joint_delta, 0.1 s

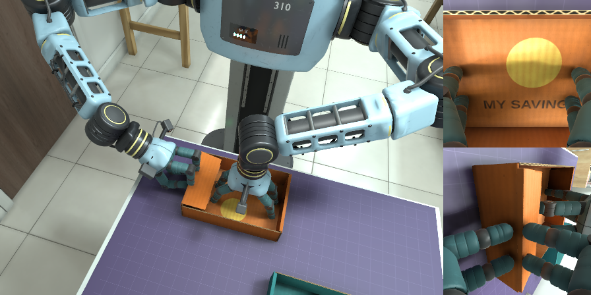R joints 92 55 -112 108 142 -36 -75, 439 -55 45, -1 82 -57, -1 57 82, 8, tips 19 -11 109, 19 13 110, -19 13 110, -19 -11 109. L joints 104 25 -114 102 -81 70 -17, 437 59 13, 0 0 -100, 0 -100 0, 112, tips 18 66 131, 19 -66 131, -19 -66 131, -19 66 131. Torso joints 596. Base. Camera 787 74 677, -58 -13 -81, -28 96 5

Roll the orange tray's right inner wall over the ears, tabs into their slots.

R497498500496501500498498t500500500i500498499m500499499r500500500 L491500496497497493493489t499500501i500506502m500506502r500496501 T499 B500500500
